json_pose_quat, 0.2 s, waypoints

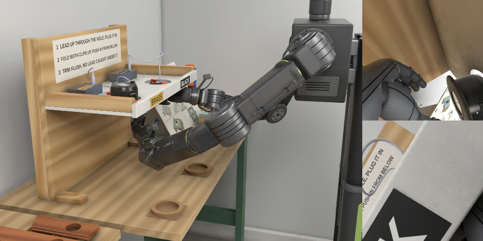R 567 27 270, 61 76 23, 78 -63 -1, 69, tips 14 1 106, 17 80 105, 4 85 105, -11 86 103, -24 88 86. L 575 112 178, -14 -95 28, -99 15 0, 51, tips 13 -10 106, 18 -72 106, 4 -76 105, -10 -80 102, -23 -80 90. Base. Camera 106 1460 588, 25 -93 -28, -97 -26 -1
{"right": {"position": [0.567, 0.027, 0.270], "rotation": [0.341, -0.563, -0.265, -0.705], "gripper": 0.069, "thumb": [0.014, 0.001, 0.106], "index": [0.017, 0.080, 0.105], "middle": [0.004, 0.085, 0.105], "ring": [-0.011, 0.086, 0.103], "little": [-0.024, 0.088, 0.086]}, "left": {"position": [0.575, 0.112, 0.178], "rotation": [0.606, 0.391, -0.456, 0.521], "gripper": 0.051, "thumb": [0.013, -0.010, 0.106], "index": [0.018, -0.072, 0.106], "middle": [0.004, -0.076, 0.105], "ring": [-0.010, -0.080, 0.102], "little": [-0.023, -0.080, 0.090]}, "base": [0.000, 0.000, 0.000]}

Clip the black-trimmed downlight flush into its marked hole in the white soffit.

{"right": {"gripper": 0.054, "thumb": [0.016, 0.040, 0.102], "index": [0.017, 0.058, 0.105], "middle": [0.003, 0.070, 0.105], "ring": [-0.010, 0.082, 0.103], "little": [-0.023, 0.088, 0.086]}, "left": {"position": [0.575, 0.111, 0.178], "gripper": 0.067, "thumb": [0.013, 0.001, 0.104], "index": [0.018, -0.079, 0.105], "middle": [0.003, -0.079, 0.105], "little": [-0.024, -0.081, 0.089]}}
